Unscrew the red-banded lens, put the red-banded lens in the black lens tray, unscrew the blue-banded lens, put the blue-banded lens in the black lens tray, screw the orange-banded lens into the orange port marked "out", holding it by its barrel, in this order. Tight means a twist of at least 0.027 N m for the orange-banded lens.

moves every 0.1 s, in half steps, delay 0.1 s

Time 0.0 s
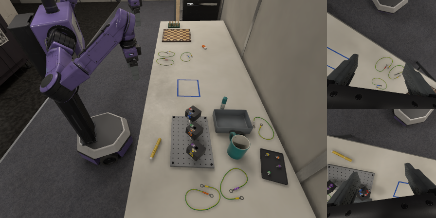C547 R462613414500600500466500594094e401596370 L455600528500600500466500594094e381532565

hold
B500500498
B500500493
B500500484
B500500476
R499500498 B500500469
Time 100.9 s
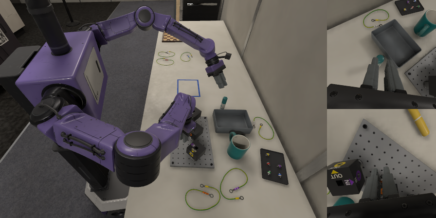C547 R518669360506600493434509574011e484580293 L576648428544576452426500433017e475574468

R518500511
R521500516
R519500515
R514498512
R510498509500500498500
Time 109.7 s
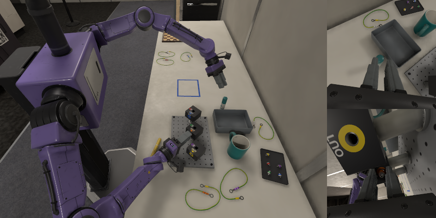C547 R525667366575500567491599510017e441627269 L576648428544576452426500433017e475574468

R498498500482500483500
R498498500448500454500e494504500
R498500500420500426500
R500500500402500413500
R500502500398500408500
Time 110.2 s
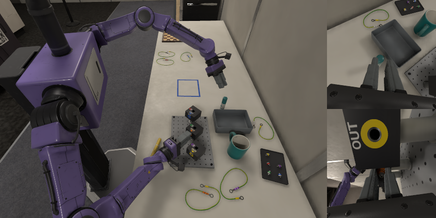C547 R525667366575500567513598485017e441628269 L576648428544576452426500433017e475574468

R500500502398500408500
R500500500398500408500e496504501
R500500500398500408500
R498500500398500408500
R500498500396500407500
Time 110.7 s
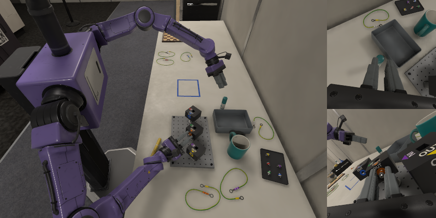C547 R525667366575500566563533429017e440628269 L576648428544576452426500433017e475574468

R500498500398500408500
R500500500398500408500e494504500
R500500500398500408500
R500500500397500410500
R500500500395500409500
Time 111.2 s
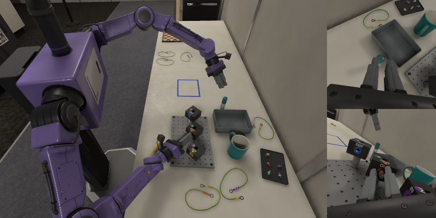C547 R525667366575500566550435443017e440629269 L576648428544576452426500433017e475574468

R500498502396500407500
R500500502398500408500
R500500500398500408500
R500500500416500425500e494506500
R500500500447500456500
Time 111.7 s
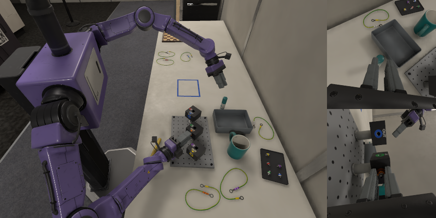C547 R525667366575500566487402514017e439629269 L576648428544576452426500433017e475574468

hold
hold
hold
hold
R498500500500500500491
hold
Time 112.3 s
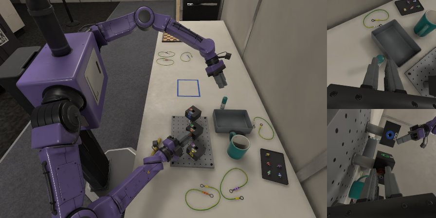C547 R525667366575500566469412536017e438630269 L576648428544576452426500433017e475574468

hold
hold
R500498500519500515500
R500498500552500546500
R500498500583500573500
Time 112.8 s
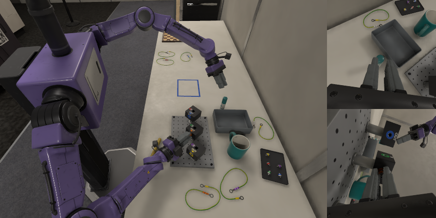C547 R525667366575500566471410533011e438630269 L576648428544576452426500433017e475574468

R500498500598500587500
R500498500603500590500
R500500500603500590500
R500500500603500590500
R500500500602500592500e498502501
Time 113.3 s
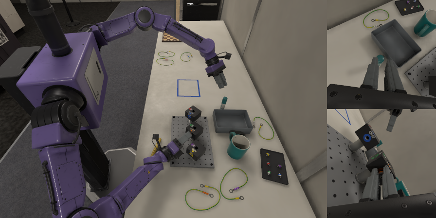C547 R525667366575500567530411467011e440629269 L576648428544576452426500433017e475574468

R500500500604500593500
R500500500604502593500
R500500502602502592500
R498500501602500592500
R498500501602500592500
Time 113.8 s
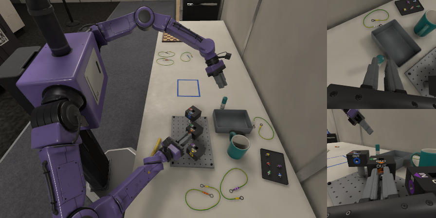C547 R525667366575500566566494425011e440629269 L576648428544576452426500433017e475574468

R498500501602500592500
R498500501602500592500
R498500501602500592500
R498500501602500592500
R498500501602500592500e498502501
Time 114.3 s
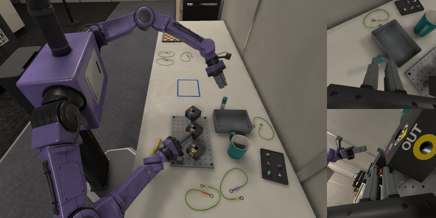C547 R525667365575500566536583459011e441628269 L576648428544576452426500433017e475574468

R498500501584500575500
R498500501552500546500
hold
hold
hold
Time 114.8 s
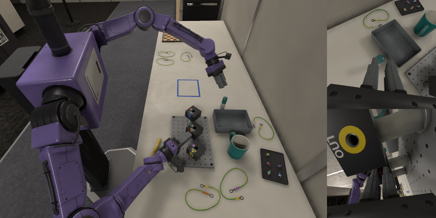C547 R526667365575500566491599510011e441628269 L576648428544576452426500433017e475574468

hold
R498498501499500498510
R498498501499500498506
hold
hold
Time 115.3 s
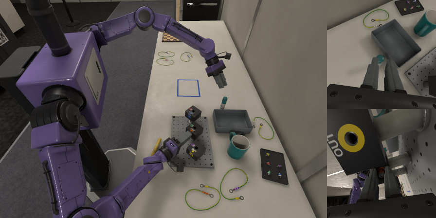C547 R525667366575500566491599510017e441628269 L576648428544576452426500433017e475574468

R500500500481500485500
R500500500448500454500
R500500500417500427500
R500500500402500413500
R500500500399500410500e496504501
